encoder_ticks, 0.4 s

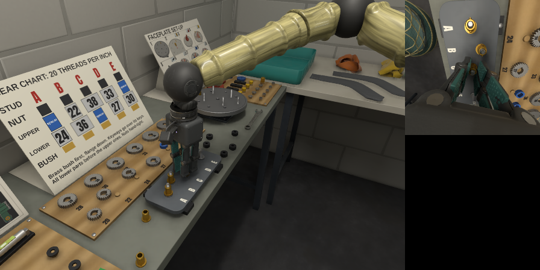R joints 105 30 70 101 -79 -76 -13, 739 -32 51, 0 0 -100, 99 -16 0, 18. Torso joints 564. Camera 356 402 509, 51 -67 -53, -79 -61 1
3244,2385,2846,3194,1145,1185,1900,18,564

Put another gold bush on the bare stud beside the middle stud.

3268,2353,2876,3193,1178,1154,1886,29,564
